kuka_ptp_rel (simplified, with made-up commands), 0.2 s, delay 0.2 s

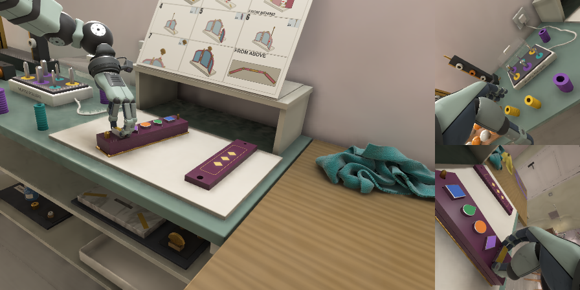R joints 135 -17 -7 85 45 -71 74, 474 -285 818, -16 2 -99, -41 -91 5, 33, tips 13 16 105, 20 62 105, 5 62 105, -8 36 47. L joints 170 -16 -27 116 -32 -20 3, 485 242 931, 0 0 -100, -100 0 0, 81, tips 13 10 103, 18 -89 104, 3 -89 105, -11 -90 102. Torso joints 512. Base. Camera -48 -674 1096, 86 27 -43, 34 -94 9

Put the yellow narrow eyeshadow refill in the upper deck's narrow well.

R: PTP_REL {A1 4.52, A2 3.74, A3 6.20, A4 6.11, A5 0.91, A6 8.26, A7 6.36}
R: GRIP(18.8)
